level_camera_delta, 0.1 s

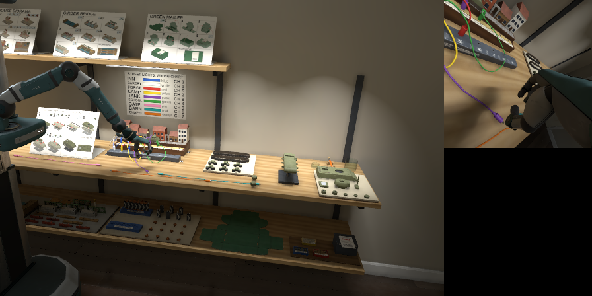R -411 733 1795, 17 98 -10, 82 -8 57, 12, tips 18 28 106, 17 67 108, 6 44 74. Base. Camera 822, 1 35 94, 100 -4 0

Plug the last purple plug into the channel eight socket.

R507529457485490498500t500499501i500500500m500500500 B500500500
